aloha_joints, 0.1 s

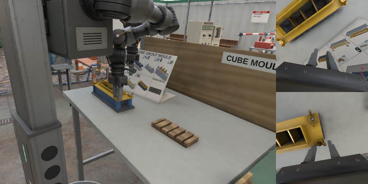R joints 83 -9 -121 127 -69 -23 52, 261 -43 908, 0 0 -100, -16 -99 0, 38. L joints 99 7 -122 103 -58 3 -48, 469 80 973, -1 0 -100, 80 61 0, 28. Torso joints 849. Base. Camera -307 -736 1277, 67 65 -36, 71 -71 4
[1.733, 0.120, -2.123, 1.802, -1.019, 0.047, -0.842, 0.25, 1.453, -0.149, -2.110, 2.219, -1.207, -0.399, 0.910, 0.34, 0.849, 0.000, 0.000, 0.000]

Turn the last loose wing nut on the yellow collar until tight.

[1.732, 0.119, -2.123, 1.800, -1.019, 0.048, -0.843, 0.25, 1.468, -0.071, -2.101, 2.183, -1.183, -0.379, 0.791, 0.34, 0.849, 0.000, 0.000, 0.001]
